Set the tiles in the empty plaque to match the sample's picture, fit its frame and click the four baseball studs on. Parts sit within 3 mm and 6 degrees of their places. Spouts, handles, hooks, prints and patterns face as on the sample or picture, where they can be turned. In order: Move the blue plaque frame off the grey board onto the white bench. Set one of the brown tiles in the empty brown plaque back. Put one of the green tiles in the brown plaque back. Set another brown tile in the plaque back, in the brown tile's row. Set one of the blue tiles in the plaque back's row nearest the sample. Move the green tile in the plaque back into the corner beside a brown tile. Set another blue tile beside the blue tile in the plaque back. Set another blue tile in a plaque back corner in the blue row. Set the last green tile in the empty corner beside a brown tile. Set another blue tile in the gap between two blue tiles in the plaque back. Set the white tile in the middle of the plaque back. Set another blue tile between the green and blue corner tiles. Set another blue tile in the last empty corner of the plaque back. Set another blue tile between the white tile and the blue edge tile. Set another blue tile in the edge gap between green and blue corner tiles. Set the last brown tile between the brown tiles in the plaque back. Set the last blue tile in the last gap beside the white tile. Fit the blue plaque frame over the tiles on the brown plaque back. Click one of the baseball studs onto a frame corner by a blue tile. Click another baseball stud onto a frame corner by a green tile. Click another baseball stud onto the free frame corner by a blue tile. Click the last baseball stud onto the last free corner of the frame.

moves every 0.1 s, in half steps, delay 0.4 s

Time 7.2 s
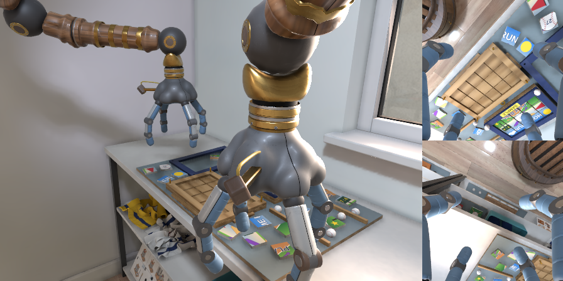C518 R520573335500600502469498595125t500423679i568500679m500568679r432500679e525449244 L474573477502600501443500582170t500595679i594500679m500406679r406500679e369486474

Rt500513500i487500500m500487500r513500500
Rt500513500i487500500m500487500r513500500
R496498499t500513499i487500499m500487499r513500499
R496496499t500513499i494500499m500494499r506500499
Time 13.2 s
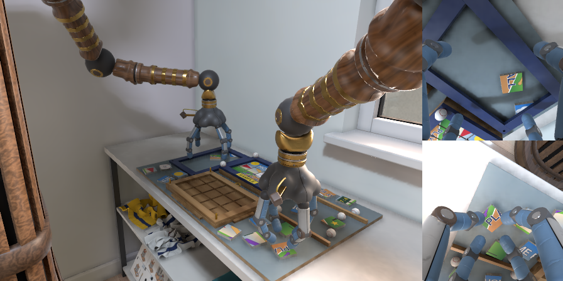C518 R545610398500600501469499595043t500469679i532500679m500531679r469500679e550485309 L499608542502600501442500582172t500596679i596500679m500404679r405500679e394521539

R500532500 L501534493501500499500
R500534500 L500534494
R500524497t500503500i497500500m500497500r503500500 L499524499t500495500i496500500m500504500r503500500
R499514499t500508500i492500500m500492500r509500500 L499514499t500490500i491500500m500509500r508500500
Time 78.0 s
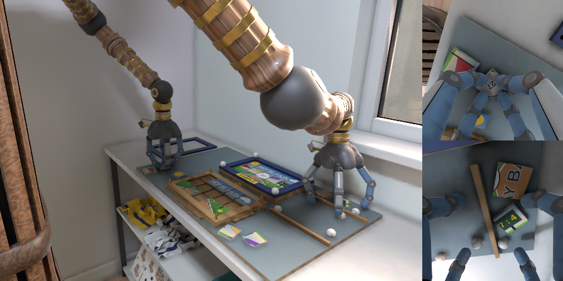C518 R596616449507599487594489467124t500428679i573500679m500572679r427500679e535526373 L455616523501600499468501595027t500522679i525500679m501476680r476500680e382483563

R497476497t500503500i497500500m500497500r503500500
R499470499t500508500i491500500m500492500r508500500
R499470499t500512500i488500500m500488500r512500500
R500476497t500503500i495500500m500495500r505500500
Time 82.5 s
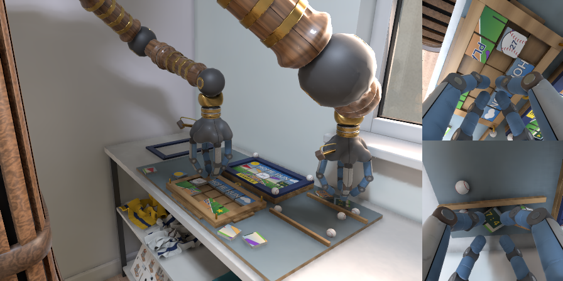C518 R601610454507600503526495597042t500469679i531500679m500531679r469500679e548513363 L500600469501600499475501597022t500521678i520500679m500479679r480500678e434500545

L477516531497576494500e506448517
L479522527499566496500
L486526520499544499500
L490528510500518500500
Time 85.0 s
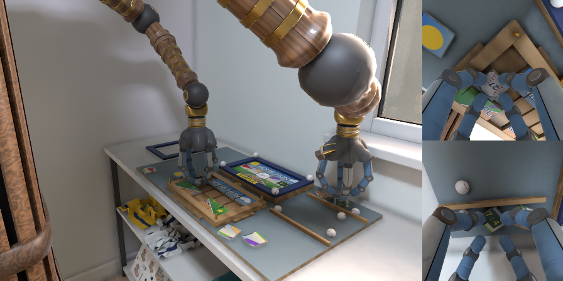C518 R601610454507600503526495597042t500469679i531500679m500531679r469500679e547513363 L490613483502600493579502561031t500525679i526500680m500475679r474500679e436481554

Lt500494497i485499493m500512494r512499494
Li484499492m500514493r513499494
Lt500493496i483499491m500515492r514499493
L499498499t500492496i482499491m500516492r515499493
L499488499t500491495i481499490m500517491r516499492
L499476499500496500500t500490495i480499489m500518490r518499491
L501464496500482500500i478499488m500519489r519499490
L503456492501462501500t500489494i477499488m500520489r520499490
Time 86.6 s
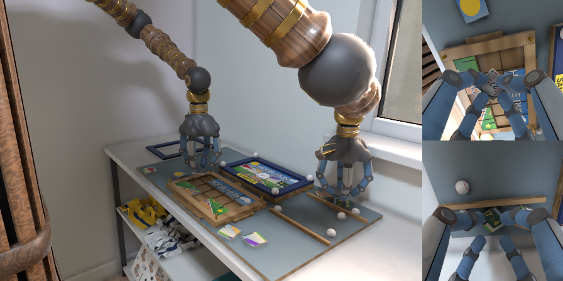C518 R601610454507600503526495597042t500469679i531500679m500531679r469500679e547513363 L492601480502600495528504596027t500523678i526501679m500476679r476501678e427487555

L511496480501412504500t500482489i468499480m500530481r529499482
L511498480501412501500t500481489i467499479m500531480r530499481
L511502480501414501500t500480488i466499478m500532479r531499480
L511504480503414503500
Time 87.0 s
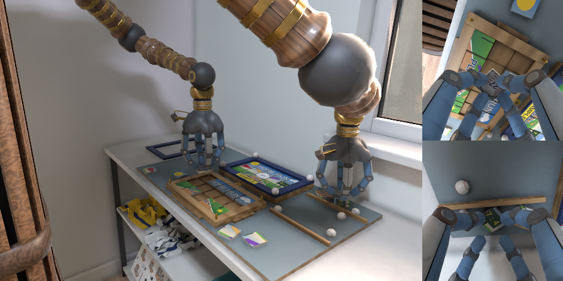C518 R601610454507600503526495597042t500469679i531500679m500531679r469500679e548513363 L495597476501600496462504592027t500523678i526501679m500476679r476501678e422500550

L510508482503412503500e489562443
L510512482501412501500e486558441
L509516483503412500500
L507520484503416500500
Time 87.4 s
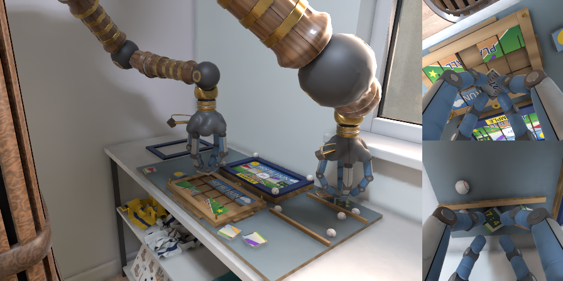C518 R601610454507600503526495597042t500469679i531500679m500531679r469500679e548513363 L498597472501600497412502547027t500523678i526501679m500476679r476501678e417516540

L507528484503428500500
L509538486503444500500
L504540490501470499500
L501532496e501506490
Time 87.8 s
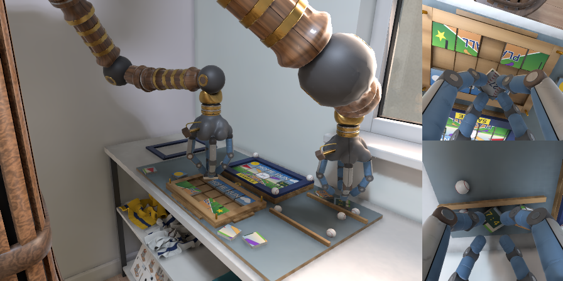C518 R601610454507600503526495597042t500469679i531500679m500531679r469500679e548513363 L501600468500600499402499481027t500523678i526501679m500476679r476501678e413529526

L499518499501500499500e504498501
hold
hold
hold
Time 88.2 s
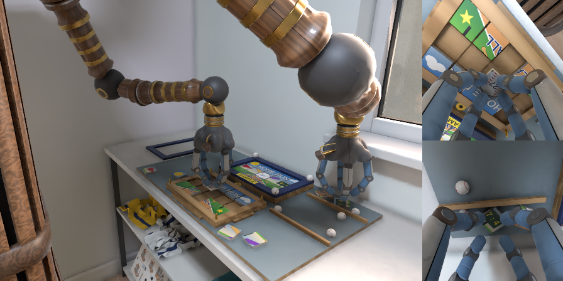C518 R601610454507600503526495597042t500469679i531500679m500531679r469500679e548513363 L503608465499600499419499442027t500523678i526501679m500476679r476501678e410539514

hold
R500508500t500501500i499500500m500499500r501500500 L497504503
R501518501 L496508504499500499500
R501520504501502501500 L496510501
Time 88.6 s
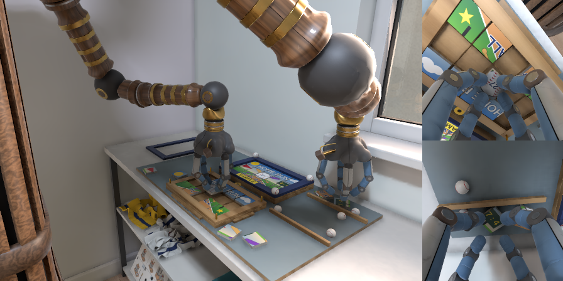C518 R601610454507600503526495597042t500469679i531500679m500531679r469500679e548513363 L503610465500600500419500442027t500523678i526501679m500476679r476501678e411539514

R501518504 L497510500
R500518503 L497508500
R499514499t500503500i498500500m500497500r503500500
R499508499t500509500i492500500m500491500r508500500 L497498500t500486492i474499485m500524486r523499486
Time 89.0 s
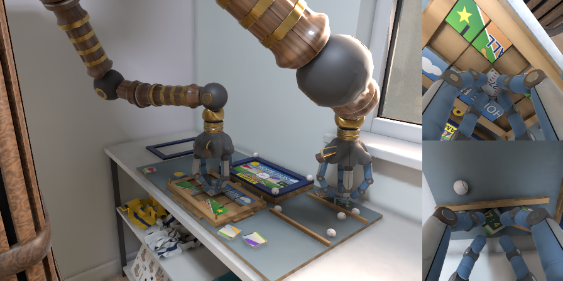C518 R602613455507600503526495596040t500470679i530500679m500530679r470500679e547513365 L502612466500600500419500442027t500523678i526501679m500476679r476501678e410539514

R499502499t500504500i497500500m500497500r503500500 L497494500t500498498i490499494m500508495r508499495
Rt500504497i492500496m500493496r507500496 L497490500t500506501i503499499m500496500r496499500
L499490501t500507501i504499499m500494500r494499500
R499500501t500503497m500492495r507500496 L499492501t500508502i505499500m500493501r494499501
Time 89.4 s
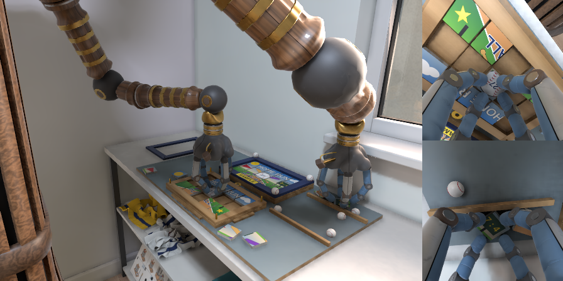C518 R602617455506600503527495596037t500472679i529500679m500529679r471500679e546515367 L502613465500600499419500442027t500523678i526501679m500476679r476501678e409539513

Rt500502499i494500497m500492496r508500496 Lt500503501i504500501m500496501r496500501
Rt500503499i492501497m500491496r509500496 Li501500500
Ri491501496m500490495r511500495 Lr500500501
Rt500504498i490501495m500489494r512500494
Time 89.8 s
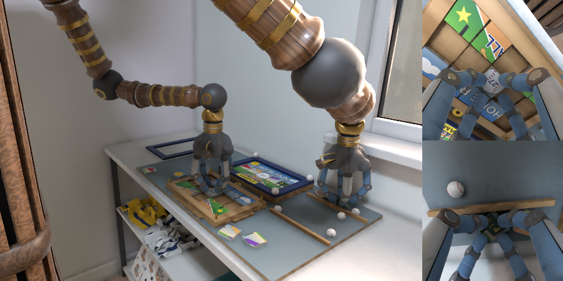C518 R602617455506600503527495596029t500477676i525499677m500526678r473500678e546515367 L502612466500600499419500442036t500528678i528500678m500473678r472500678e409539514

Rt500505498i489501495m500488494r513500494 Lr501500500
R499498499t500506497i488501494m499487493r514500493 L497496500t500501500i502500501m500499500r499500500
R497488497i486501494m499486493r515500493 L496482504
R493474499t500507496i486502493m499485492r516499492 L489466511
R483454497500506500500t500507496i484501492m500489494r517499491 L474456528501496499500t500501500i501500500
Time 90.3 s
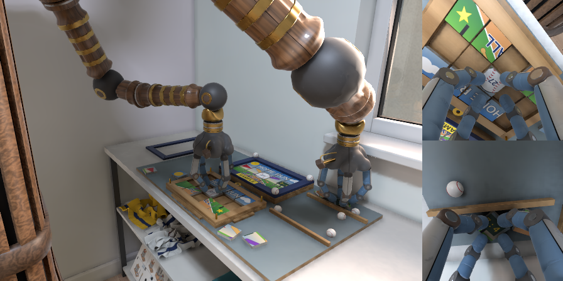C518 R602617455506600503527495596029t500477677i525499677m501525678r474500678e546515367 L502611466500600499419500442040t500530679i530500678m500470679r470500679e409539514

R469438497501518501500i483500491r517499491e506496472 L460454548501494499500e465486535
R446436494503542503500t500503499i482500490m500497499r519499490 L447460566501492501500e448480544
R428440493501564504500i481500489m500497499r520499489 L439472578500492503500e433478544
R415452491501576504500t500502499i480500489m500497499r521499489 L433486583499492501500e425474541
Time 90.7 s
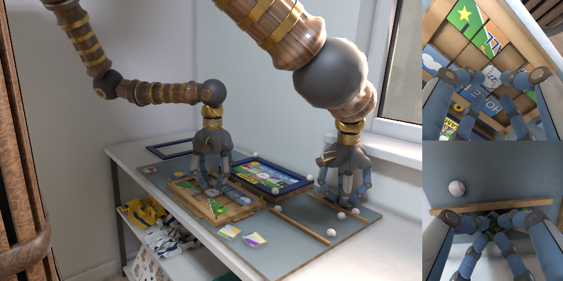C518 R602615455506600503527495596014t500480675i525500678m500514672r475501678e546514366 L502608467500600499419500442042t500531679i531500679m500469679r469500679e408538515

R408466490501578504500t500502499i479501488m500497498r522499488 L432498585500492500500e422472538
R402476490503576506500t500503498i478501487m500497498r523500487 L433510583501492501500
R398484488503576506500i476501487m500497498r524500486 L438520579501492501500
R397492487500576506500t500502499i475501486m500497498r525500485 L447532566501494501500
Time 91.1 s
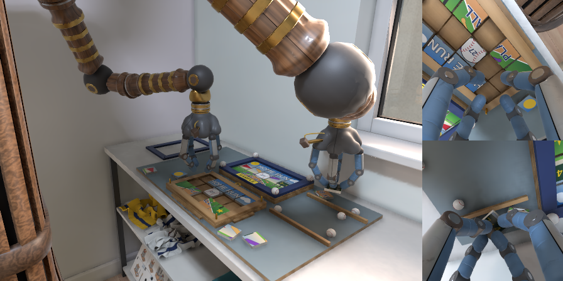C518 R591601454506600503554494584003t500486672i525499678m500509669r475501678e544517357 L491599480501600500422501437043t500532679i531500679m500469679r469500679e396534524

R394498487500574506500t500502499i474500485m500496498r526499485 L460540551501494501500
R394504487499574504500t500503498i473500483m500496497r527499483e405560510 L476536530
R395508486499574504500t500501499i476500485m500498499r525499485e397556512 L487528513
R397514487499574504500t500496502i484501491m500506503r516500491e392550514 L497516503
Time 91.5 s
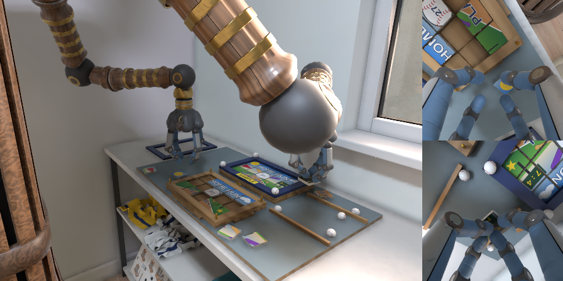C518 R571595451505600503592494539000t500488671i525500678m500506668r475501678e529531352 L477601499501600501426501433043t500532679i531500679m500469679r469500679e377528531

R400520487499574504500t500490505i493501496m500514508r508500496e407536505
R408524487499574504500t500487507i499501499m500518510r502500499e442520490
R418526488497572503500t500497501i487500493m500504502r513499493e477506477
R425534490497558503500t500510494i476500486m500486491r524499485e496498473
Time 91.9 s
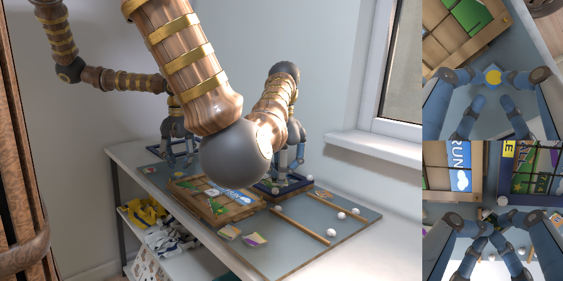C518 R548595449503600502599497483000t500489670i525499678m500505667r475500678e507545353 L471609507501600501428501431043t500532679i531500679m500469679r469500679e370527531

R431544490500542503500t500517490i470500482m500477485r530499481e489500475
R449544491500524503500t500512493m500483488
R472536494t500504498i471501482m500494496r529500482
R489522497t500498502i479501488m500503502r521500488
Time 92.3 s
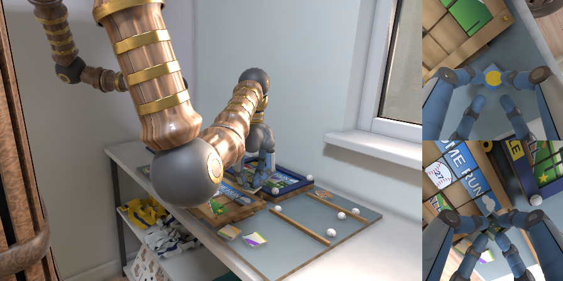C518 R528600446502600500574499433022t500478676i526500678m500519675r475501678e492550350 L471610507501600501428501431043t500532679i531500679m500469679r469500679e370527531

R497508497t500493505i487501494m500510507r513500494
Rt500488507i496500498m500517510r504499498
Rt500493504i491500496m500510506r509499496
Rt500505496i479500488m500493495r521499488
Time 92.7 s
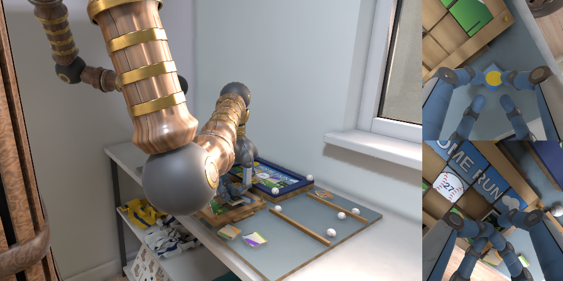C518 R517609445501600500558499419000t500489670i526499678m500504666r475500678e490550345 L471610507501600501428501431043t500532679i531500679m500469679r469500679e370527531

R499498499500502500500t500515490i470501481m500479485r530500481
Rm500481487
Rt500506496m500490493
Rt500501500i473500484m500498499r527499484
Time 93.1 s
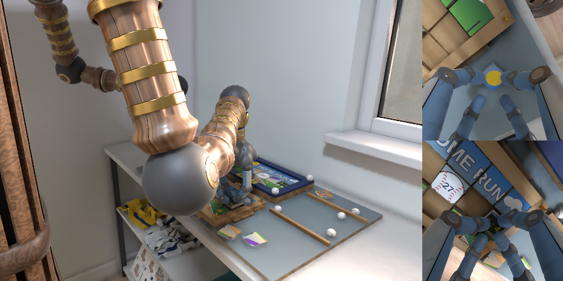C518 R517610445500600500559500419018t500480676i526499678m500517675r475500678e490550345 L471610507501600501428501431043t500532679i531500679m500469679r469500679e370527531

Rt500496503i481500490m500505504r519499490
Rt500490506i490500495m500513508r510499495
Rt500486507i498501499m500519510r502500499
Rt500496502i487501494m500506503r513500494
Rt500510494i476501486m500487492r524500486
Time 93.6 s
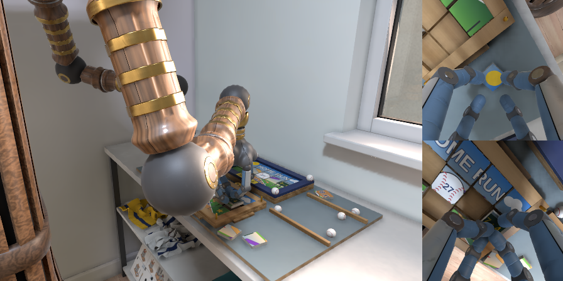C518 R517610445500600500558500419000t500489670i526500678m500504666r475501678e490550345 L471610507501600501428501431043t500532679i531500679m500469679r469500679e370527531

Rt500517490i470500481m500477485r530500481
Rm500482488
Rt500505497m500493495
Rt500499501i477500487m500501501r523499487
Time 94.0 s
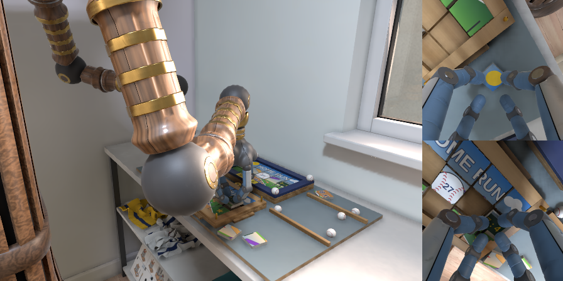C518 R517610445500600500558500419022t500478676i526500678m500519675r475500678e490550345 L471610507501600501428501431043t500532679i531500679m500469679r469500679e370527531

Rt500493504i485500492m500509506r514499492
Rt500488506i494500497m500517509r506499497
Rt500490505i493501497m500514508r507500497
Rt500503499i481501490m500497498r519500490
Rt500515492i470501482m500479487r529500482
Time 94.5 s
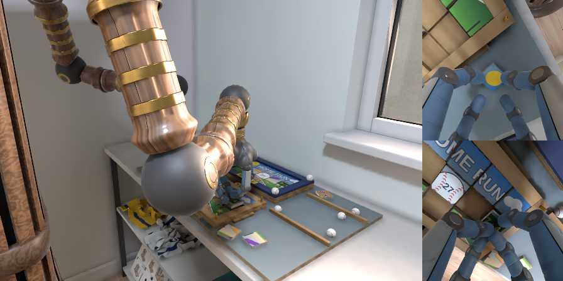C518 R517610445500600500558500419000t500489670i526500678m500505667r475501678e490550345 L471610507501600501428501431043t500532679i531500679m500469679r469500679e370527531

Rt500515491i470500481m500479486r530500481
Rt500508494m500487491
Rt500501499i473500484m500498499r527499484
Rt500495503i481500490m500506504r519499490
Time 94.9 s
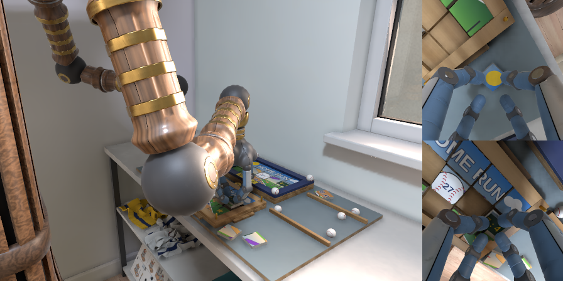C518 R517610445500600500558500419019t500479675i526500678m500518674r475500678e490550345 L471610507501600501428501431043t500532679i531500679m500469679r469500679e370527531

Rt500490506i490501495m500513508r510499495
Rt500486507i498501499m500520510r502500499
Rt500497502i487501494m500505503r513500494
Rt500510494i476501486m500488492r524500486
Rt500517490i470500481m500477485r530500481
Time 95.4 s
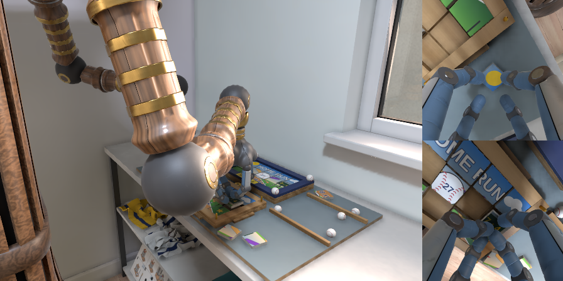C518 R517610445500600500558500419000t500488671i525499678m500505667r475500678e490550345 L471610507501600501428501431043t500532679i531500679m500469679r469500679e370527531

Rm500482488
Rt500505497m500492495
Rm500495497
Rt500498501i477500487m500502502r523499487
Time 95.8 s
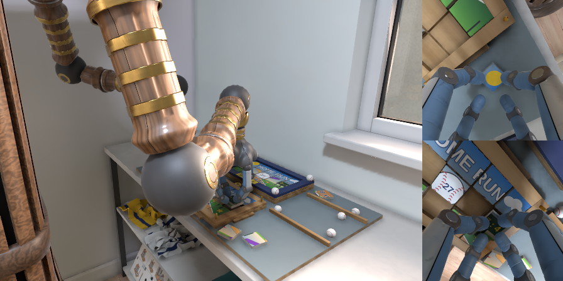C518 R517610445500600500558500419013t500482674i525500678m500515673r475501678e490550345 L471610507501600501428501431043t500532679i531500679m500469679r469500679e370527531

Rt500493504i485500492m500509505r514499492
Rt500487506i494500497m500517509r506499497
R497502497500498500500t500490505m500514507 L497508497
R496508499500494500500t500503499i481501490m500497499r519500490 L499524496
R496510499501494501500t500515491i470501481m500480487r529500481 L499530496497500500500
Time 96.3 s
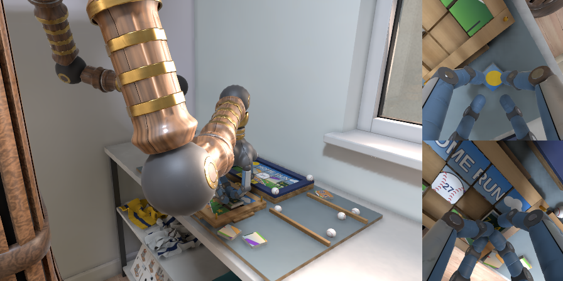C518 R517610445500600500558500419000t500488670i525499678m500505667r475500678e490550345 L471610507501600501428501431043t500532679i531500679m500469679r469500679e370527531

R499510499t500516491m500479486r530500481 L499526496
R500508497t500509495m500487491 L500518497t500494500i494500500m500506500r507500500
R499504499t500501500i473500484m500498499r527499484 L500508497t500488500i489500500m500512500r512500500
Rt500499501i476500486m500501501r524499486 Lt500490500i491500500m500509500r509500500
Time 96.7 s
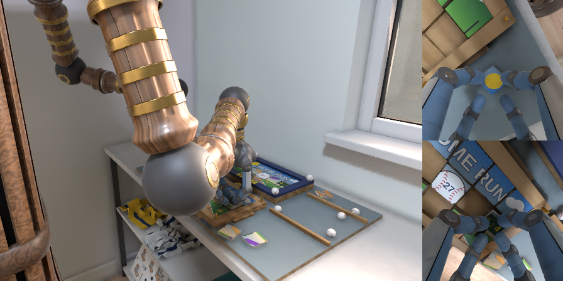C518 R516612445500600500560500420014t500481674i526499678m500515673r475500678e490550345 L471613506501600501428501431043t500532679i531500679m500469679r469500679e370527530

Rt500491504i486500493m500510506r513499493 Lt500497497i494500496m500507495r507500495
R499496499t500484507i499501499m500521510r500500499 Lt500494497i488500495m500512494r513500494
R499490499t500482508i504501501m500524511r496500501 Lt500493496i487500494m500513494r513500494
R500490497t500488505i505501501r495500501 Li486500495m500514495r514499495
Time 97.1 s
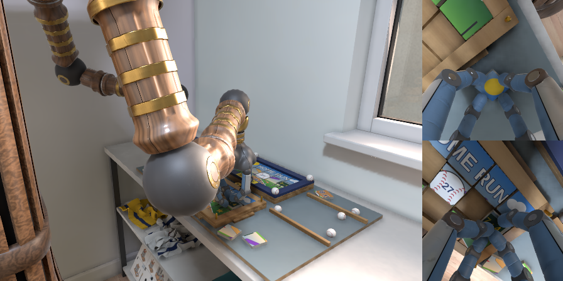C518 R516613445500600500561500420000t500489670i525500678m500505667r475500678e491550344 L471617506501600500428500431031t500524680i527500680m500473681r473500681e371528529

R500494497t500495502 Lt500491496i485500493m500515493r515499493
Ri502500500m500502501 Li484499492m500516492r517499492
Lt500490495i482499491m500517491r518499491
Lt500489495i481499491m500518491r519499491
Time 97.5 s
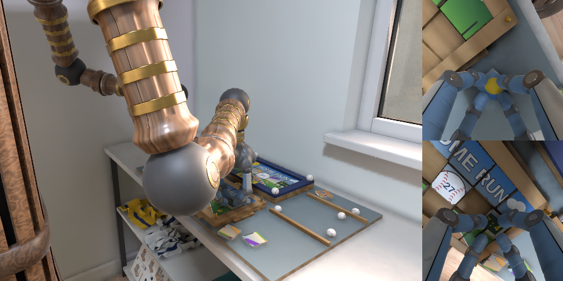C518 R516612445500600500561500420033t500472678i527500678m500525677r474500678e491550345 L471616506501600500428500431027t500523679i525500680m500476679r476501680e370528530

R501490499t500501499i498500499m500498499r502500499 L500496497t500488494i480499490m500520490r520499490
R507472501501496499500t500505498i494500497m500494497r507500497 L500482497t500487493i479499489m500521489r521499489
R520460506501482499500t500501500i499500500m500498500r502500500 L504462496500506500500i478500488m500522488r522500488
R538458507500460500500t500504499i495500498m500494498r506500498 L510444493500520500500t500486492i477500487m500523487r523500487
